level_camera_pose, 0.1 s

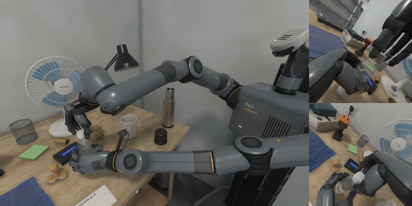R -248 312 411, 0 100 1, -87 0 49, 41, tips 17 18 123, 26 76 124, 6 76 125, -15 72 121. L -252 395 413, -59 28 76, 79 0 62, 41, tips 16 -15 123, 26 -71 124, 6 -74 125, -15 -74 121. Camera 1377, 1 43 90, 100 -2 0
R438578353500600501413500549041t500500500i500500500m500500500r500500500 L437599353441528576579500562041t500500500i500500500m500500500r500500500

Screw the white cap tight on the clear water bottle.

R438578353500600501411500546045t500499500i500501501m500501500r500504500 L437599353441528575579500562026t500486498i501507499m500503499r499502500
